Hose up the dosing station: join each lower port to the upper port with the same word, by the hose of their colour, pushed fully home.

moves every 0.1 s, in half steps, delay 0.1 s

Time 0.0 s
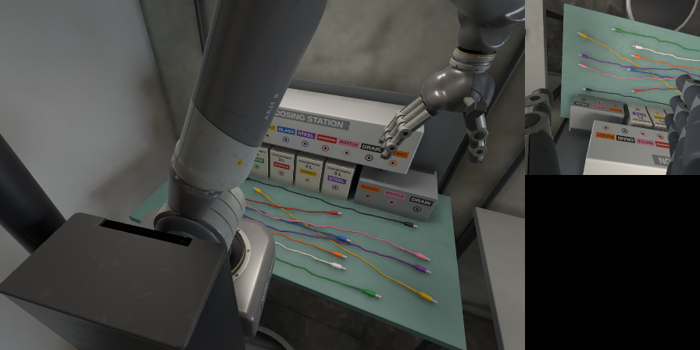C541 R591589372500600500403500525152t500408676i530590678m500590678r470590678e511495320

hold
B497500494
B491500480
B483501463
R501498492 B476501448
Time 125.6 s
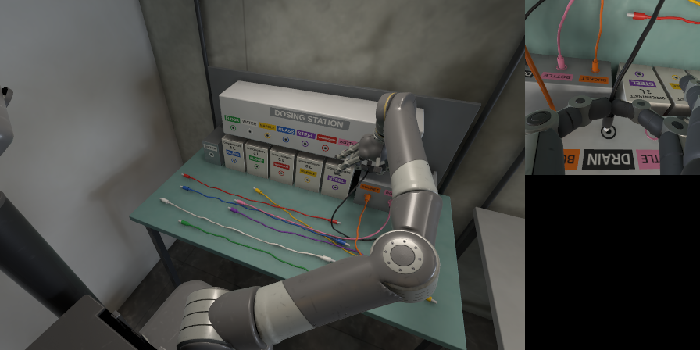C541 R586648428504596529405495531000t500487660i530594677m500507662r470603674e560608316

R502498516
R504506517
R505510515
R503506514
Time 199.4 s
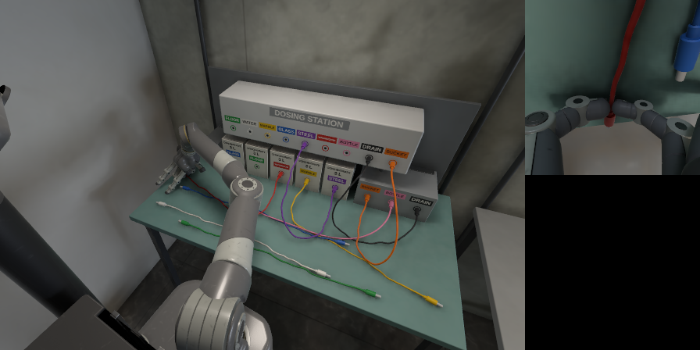C541 R402707491467593519439495421001t500485658i530623658m500509661r470625657e484652400

Rt500507496i500499500m500487492r500497503
Rt500515491i500496503m500476483r500493506
Rt500521485i500493506m500468473
Ri500491508m500468474r500492506
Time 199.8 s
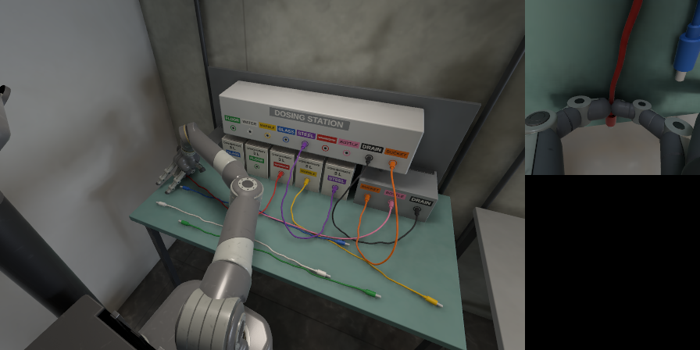C541 R402707491467593519440495420000t500486658i530621660m500508661r470621661e484652400

Ri500490508r500492506
Ri500489508r500492506
Ri500490507r500492505
R500502504i500491507r500492505
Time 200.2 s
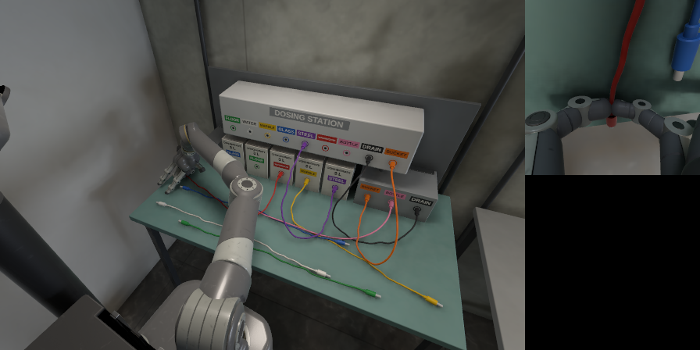C541 R401707491467593518440494420000t500487658i530620661m500508661r470611667e483652400

R502484505i500492506r500492505
R503464503r500492505
R500456500i500492506r500493504
R500460500t500517488i500492505m500472479r500494503
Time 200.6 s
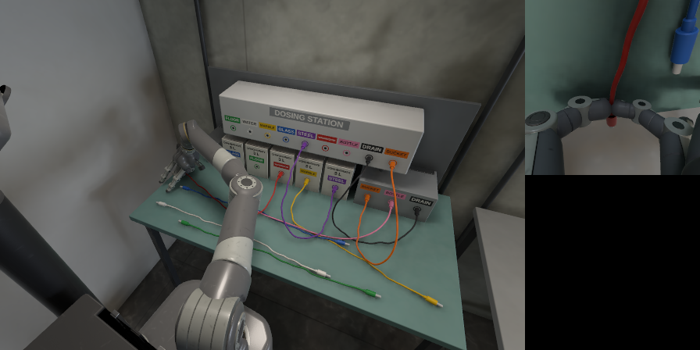C541 R402702492467593519440495420000t500487658i530613666m500508661r470602673e484648400

R500476500t500514491i500492505m500476484r500494503
Rt500511493i500492505m500481488r500494503
Rt500510494i500492505m500483489r500496502
Ri500494503r500499500
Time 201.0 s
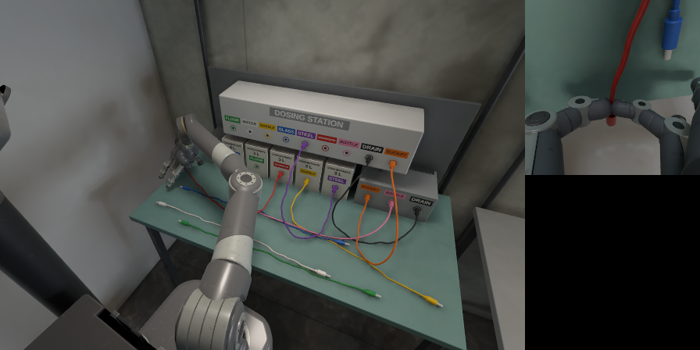C541 R402698492468593519440496420000t500487658i530604672m500508661r470595677e483646400

Ri500498501
R500496500
R505478498501502503500i500499500r500499500e512498498
R516456494501504503500i500499500e523488497
